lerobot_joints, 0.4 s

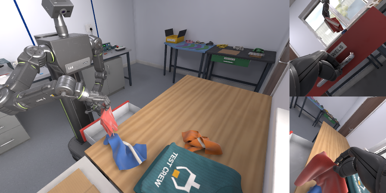R joints 50 52 -43 101 86 -63 -23, 544 -188 1002, 10 15 -98, 54 83 17, 0, tips 14 38 102, 18 50 105, 3 48 104, -11 44 102, -23 46 92. L joints -12 13 -65 79 -100 -59 115, 292 -17 672, 66 -9 -74, -73 11 -67, 0, tips 13 -37 102, 18 -43 103, 4 -39 103, -11 -43 102, -23 -49 92. Torso joints 740. Base. Camera 1015 -538 1412, -46 71 -54, 85 53 -3
{"right_j1.pos": 49.8, "right_j2.pos": 52.5, "right_j3.pos": -42.5, "right_j4.pos": 101.4, "right_j5.pos": 86.2, "right_j6.pos": -62.9, "right_j7.pos": -23.0, "right_grip.pos": 0, "right_thumb_x.pos": 14.4, "right_thumb_y.pos": 37.6, "right_thumb_z.pos": 101.9, "right_index_x.pos": 18.1, "right_index_y.pos": 50.0, "right_index_z.pos": 104.8, "right_middle_x.pos": 2.9, "right_middle_y.pos": 48.3, "right_middle_z.pos": 104.4, "right_ring_x.pos": -10.8, "right_ring_y.pos": 44.4, "right_ring_z.pos": 101.7, "right_little_x.pos": -22.8, "right_little_y.pos": 46.3, "right_little_z.pos": 91.7, "left_j1.pos": -12.2, "left_j2.pos": 12.6, "left_j3.pos": -64.9, "left_j4.pos": 78.8, "left_j5.pos": -100.4, "left_j6.pos": -58.8, "left_j7.pos": 115.3, "left_grip.pos": 0, "left_thumb_x.pos": 13.2, "left_thumb_y.pos": -36.8, "left_thumb_z.pos": 102.2, "left_index_x.pos": 17.7, "left_index_y.pos": -42.8, "left_index_z.pos": 103.2, "left_middle_x.pos": 4.1, "left_middle_y.pos": -38.8, "left_middle_z.pos": 103.2, "left_ring_x.pos": -10.5, "left_ring_y.pos": -42.7, "left_ring_z.pos": 101.5, "left_little_x.pos": -22.9, "left_little_y.pos": -49.4, "left_little_z.pos": 92.1, "t1.pos": 740.1, "forward.pos": 0.0, "left.pos": 0.0, "turn_left.pos": 0.0}

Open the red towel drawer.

{"right_j1.pos": 49.8, "right_j2.pos": 52.5, "right_j3.pos": -42.5, "right_j4.pos": 101.5, "right_j5.pos": 86.2, "right_j6.pos": -62.8, "right_j7.pos": -23.0, "right_grip.pos": 0, "right_thumb_x.pos": 15.1, "right_thumb_y.pos": 50.4, "right_thumb_z.pos": 95.8, "right_index_x.pos": 17.2, "right_index_y.pos": 39.1, "right_index_z.pos": 100.7, "right_middle_x.pos": 3.4, "right_middle_y.pos": 45.3, "right_middle_z.pos": 103.3, "right_ring_x.pos": -10.8, "right_ring_y.pos": 44.4, "right_ring_z.pos": 101.7, "right_little_x.pos": -22.8, "right_little_y.pos": 46.3, "right_little_z.pos": 91.8, "left_j1.pos": -15.2, "left_j2.pos": 13.8, "left_j3.pos": -66.4, "left_j4.pos": 80.2, "left_j5.pos": -102.2, "left_j6.pos": -61.8, "left_j7.pos": 116.1, "left_grip.pos": 0, "left_thumb_x.pos": 17.8, "left_thumb_y.pos": -68.0, "left_thumb_z.pos": 81.6, "left_index_x.pos": 16.1, "left_index_y.pos": -26.5, "left_index_z.pos": 94.4, "left_middle_x.pos": 4.2, "left_middle_y.pos": -31.7, "left_middle_z.pos": 98.7, "left_ring_x.pos": -9.7, "left_ring_y.pos": -37.9, "left_ring_z.pos": 99.0, "left_little_x.pos": -20.5, "left_little_y.pos": -42.2, "left_little_z.pos": 90.0, "t1.pos": 740.3, "forward.pos": 0.1, "left.pos": 0.1, "turn_left.pos": 0.0}
